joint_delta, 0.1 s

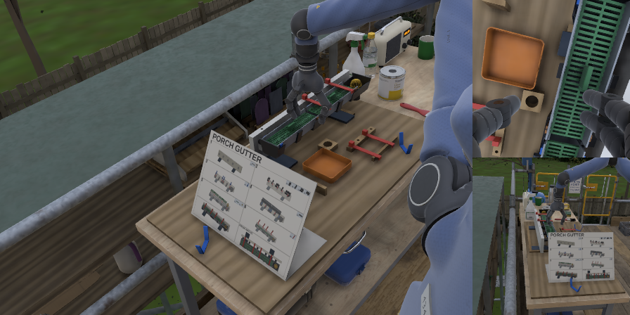R joints 29 122 -54 98 -65 24 112, 324 -940 190, 1 0 -100, 86 -51 1, 80, tips 0 -52 177, 15 51 178, -15 50 178. Torso joints 691. Base. Camera 348 389 1050, 15 -78 -61, -99 -9 -13

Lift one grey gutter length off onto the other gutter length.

R477466564494464483583501i500500500m500500500 B500500500
